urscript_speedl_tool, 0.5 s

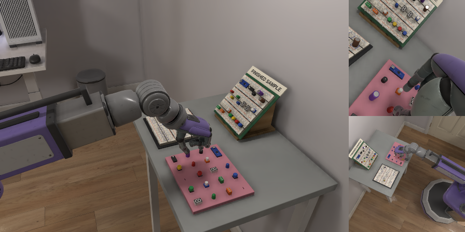R 52 506 593, 3 100 2, 92 -3 38, 11, tips 15 26 122, 15 69 123, 6 36 87, -9 31 78, -18 32 70. Camera 1379, 0 56 83, 100 1 0

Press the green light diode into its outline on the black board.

speedl(in_tool([-0.208, -0.011, 0.010, 0.04, 0.00, 0.04]), a=5)
rq_move(226)
set_thumb([0.000, 0.000, 0.000])
set_index([0.000, 0.000, 0.000])
set_middle([0.000, 0.000, 0.000])
set_ring([0.000, 0.000, 0.000])
set_little([0.000, 0.000, 0.000])
